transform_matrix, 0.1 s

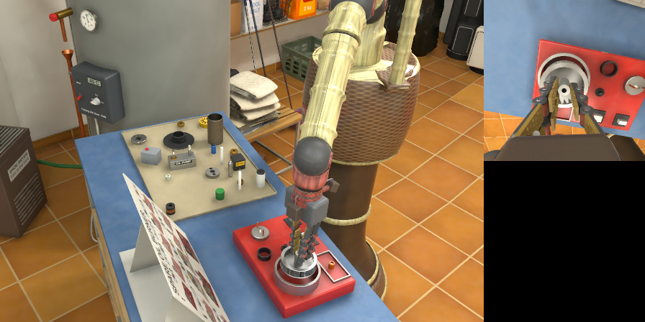R 395 694 140, 1 0 -100, 51 -86 0, 19. Base. Camera 685 1513 997, -14 -81 -57, -99 15 2
matrix: 0.862 0.507 0.007 0.395 0.507 -0.862 0.002 0.694 0.007 0.002 -1.000 0.140; gripper: 0.019
base: 0.000 0.000 0.000

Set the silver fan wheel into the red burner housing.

matrix: 0.862 0.507 0.007 0.395 0.507 -0.862 0.002 0.693 0.007 0.002 -1.000 0.132; gripper: 0.010
